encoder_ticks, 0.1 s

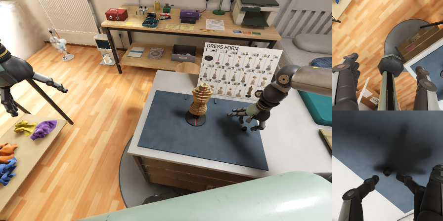R joints 103 77 -127 101 -67 -1 81, 401 -497 57, 0 0 -100, 86 52 0, 39, tips 0 -29 145, 23 100 131, 0 27 147, -23 98 133. L joints 139 46 -135 101 -79 31 -112, 496 343 331, 1 1 -100, 40 -92 0, 126, tips 0 76 145, 23 -74 147, 0 -74 147, -23 -74 147. Torso joints 735. Base. Camera 98 -15 678, 60 -11 -79, -19 -98 0
3221,2926,604,3196,1291,2032,2973,39,0,-29,145,23,100,131,0,27,147,-23,98,133,3632,2566,516,3192,1145,2396,777,126,0,76,145,23,-74,147,0,-74,147,-23,-74,147,735,0,0,2048

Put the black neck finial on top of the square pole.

3184,2917,614,3181,1315,2029,2968,28,0,-25,145,23,102,129,0,21,147,-23,102,129,3631,2566,517,3191,1145,2396,777,126,0,76,145,23,-74,147,0,-74,147,-23,-74,147,734,0,0,2048
